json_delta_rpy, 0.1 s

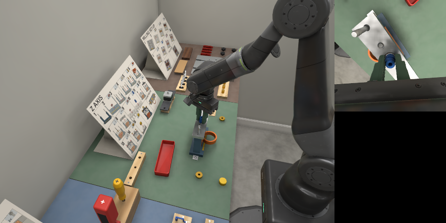R 438 -209 146, 0 0 -100, 86 -50 0, 18. Base. Camera 382 483 811, 21 -71 -67, -96 -27 -2

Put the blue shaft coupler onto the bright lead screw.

{"arm": {"grip": 0.30}}
